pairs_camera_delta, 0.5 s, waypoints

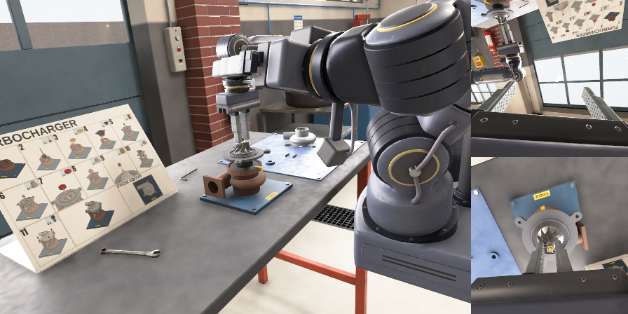R 17 -55 892, 10 94 32, -75 28 -60, 17. L 32 -112 459, -52 -15 84, -85 -2 -53, 110. Base. Camera 394, -10 -94 -32

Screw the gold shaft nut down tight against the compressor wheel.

R: position x=+0 y=+1 z=-1 rotation rx=-3.3 ry=-30.2 rz=-10.2 grip=-17 | L: rotation rx=+0.0 ry=+0.0 rz=+0.1 | base forward=+0 left=+0 turn_left=+0.0
